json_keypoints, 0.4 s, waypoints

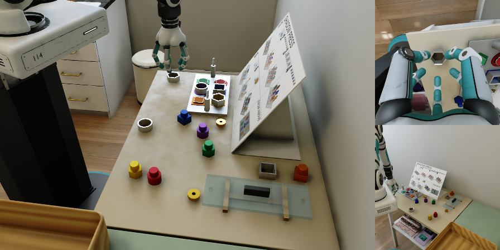R 248 422 846, 1 0 -100, 78 -62 1, 58, tips 0 -37 146, 35 -11 147, 22 30 146, -22 30 147, -35 -11 147. Base. Camera 834 -488 1418, -39 68 -62, 87 49 -1
{"arm": {"points": [247.1, 422.6, 966.4, 217.0, 446.6, 846.2, 278.4, 398.1, 846.6], "thumb": [0.0, -36.9, 146.5], "index": [35.2, -11.2, 146.6], "middle": [22.1, 30.3, 146.2], "ring": [-21.6, 30.1, 146.7], "little": [-35.2, -11.0, 146.9]}, "base": [0.0, 0.0, 0.000]}

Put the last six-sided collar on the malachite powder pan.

{"arm": {"points": [250.3, 423.5, 922.9, 216.1, 443.5, 803.0, 283.6, 402.9, 802.8], "thumb": [0.0, -36.5, 146.4], "index": [35.3, -11.2, 146.5], "middle": [22.9, 31.0, 146.2], "ring": [-21.7, 30.1, 146.7], "little": [-35.3, -11.0, 146.8]}, "base": [-0.2, 0.2, 0.000]}
